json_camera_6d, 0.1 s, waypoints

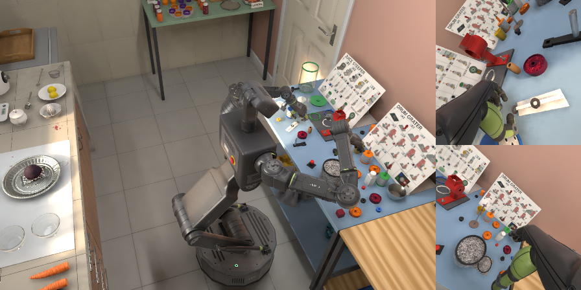R 608 25 1737, -1 69 72, 93 -26 26, 96, tips 15 -12 123, 21 106 124, 4 106 125, -13 107 122, -28 104 102. L 504 -157 2303, 6 57 82, -92 -29 27, 16, tips 17 -25 107, 17 -69 108, 6 -43 74, -10 -40 66, -22 -39 59. Base. Camera 1569, 0 -69 -72
{"right": {"position": [0.608, 0.025, 1.737], "rotation": [-0.370, -0.671, 0.643, 0.929, -0.263, 0.261], "gripper": 0.096, "thumb": [0.015, -0.012, 0.123], "index": [0.021, 0.106, 0.124], "middle": [0.004, 0.106, 0.125], "ring": [-0.013, 0.107, 0.122], "little": [-0.028, 0.104, 0.102]}, "left": {"position": [0.504, -0.157, 2.303], "rotation": [-0.396, 0.768, -0.504, -0.916, -0.293, 0.274], "gripper": 0.016, "thumb": [0.017, -0.025, 0.107], "index": [0.017, -0.069, 0.108], "middle": [0.006, -0.043, 0.074], "ring": [-0.010, -0.040, 0.066], "little": [-0.022, -0.039, 0.059]}, "base": [0.000, 0.000, 0.000]}

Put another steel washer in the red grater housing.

{"right": {"position": [0.608, 0.026, 1.737], "rotation": [-0.371, -0.671, 0.642, 0.929, -0.264, 0.261], "gripper": 0.096, "thumb": [0.015, -0.012, 0.123], "index": [0.021, 0.106, 0.124], "middle": [0.004, 0.106, 0.125], "ring": [-0.013, 0.107, 0.122], "little": [-0.028, 0.104, 0.102]}, "left": {"position": [0.503, -0.157, 2.303], "rotation": [-0.407, 0.764, -0.501, -0.911, -0.301, 0.282], "gripper": 0.016, "thumb": [0.017, -0.025, 0.107], "index": [0.017, -0.068, 0.108], "middle": [0.006, -0.043, 0.075], "ring": [-0.010, -0.040, 0.066], "little": [-0.021, -0.039, 0.059]}, "base": [0.000, 0.000, 0.000]}
